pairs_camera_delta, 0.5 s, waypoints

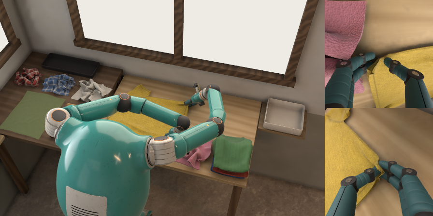R 143 -22 2177, -52 29 80, 79 -18 58, 0, tips 0 -4 141, 12 7 145, -12 5 145. L 57 185 2003, -17 49 86, -90 -42 6, 18, tips 0 19 145, 12 -16 146, -12 -17 147. Base. Camera 2407, -2 -66 -75

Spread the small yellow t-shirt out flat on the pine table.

R: position x=+0 y=+0 z=+0 rotation rx=-0.1 ry=+0.0 rz=+0.1 thumb thumb_x=+0 thumb_y=+14 thumb_z=-8 index index_x=+0 index_y=-15 index_z=-7 middle middle_x=+0 middle_y=-12 middle_z=-6 | L: position x=+4 y=-16 z=-25 rotation rx=-1.3 ry=+2.2 rz=-1.9 grip=+4 thumb thumb_x=+0 thumb_y=+1 thumb_z=+1 index index_x=+0 index_y=-4 index_z=+0 middle middle_x=+0 middle_y=-3 middle_z=+0 | base forward=+0 left=+0 turn_left=+0.0
